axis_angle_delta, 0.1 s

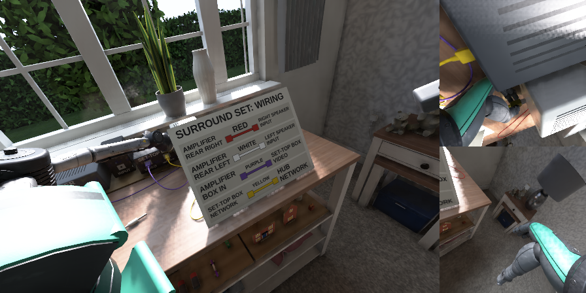R 535 -41 198, 0 1 -100, 100 0 0, 96, tips 15 -12 123, 21 106 124, 4 106 125, -13 107 122, -28 104 102. L 510 663 59, 99 6 -11, 11 -1 99, 9, tips 16 -36 124, 23 -60 125, 6 -60 125, -10 -43 56, -22 -42 51. Base. Head 46 25. Camera 168 66 462, 52 65 -55, 70 -70 -17

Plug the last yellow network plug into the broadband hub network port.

right position: 0.0 0.0 0.0; thumb: 0.0 0.0 0.0
left position: 0.2 0.2 -0.1; rotation: 0.08 -0.52 0.85 0.2; gripper: 0.0; thumb: 0.2 -1.5 -0.5; index: -0.1 0.8 -0.3; middle: 0.0 0.7 -0.3; ring: 0.0 0.0 0.0; little: 0.1 0.1 0.1
